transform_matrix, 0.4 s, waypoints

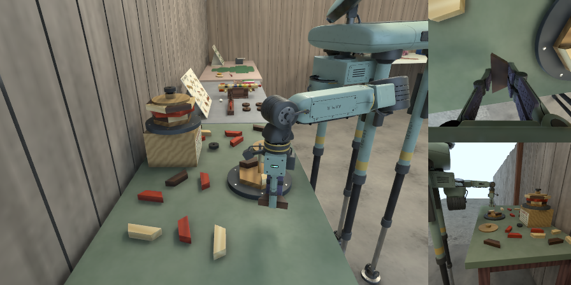R 642 374 87, 1 1 -100, -53 -85 -1, 29. Base. Camera 943 905 531, -23 -88 -42, -96 27 -4
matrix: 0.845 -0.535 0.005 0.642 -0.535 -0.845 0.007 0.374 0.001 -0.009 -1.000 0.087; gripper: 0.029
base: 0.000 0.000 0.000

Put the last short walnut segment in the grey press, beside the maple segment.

matrix: 0.697 -0.717 -0.001 0.633 -0.717 -0.697 0.002 0.237 -0.002 -0.001 -1.000 0.096; gripper: 0.019
